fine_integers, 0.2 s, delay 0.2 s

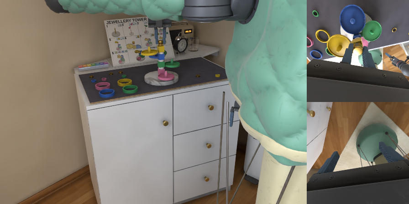R 441 -82 656, -14 10 -98, -56 -83 0, 110. L 745 261 1013, 0 -1 -100, -25 -97 1, 26. Camera -634 472 1329, 90 -11 -42, -13 -99 -3
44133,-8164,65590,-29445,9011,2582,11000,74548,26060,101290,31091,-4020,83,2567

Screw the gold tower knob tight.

44127,-8168,65584,-29449,9013,2578,11000,74478,26056,101293,26032,-17559,-62,1272
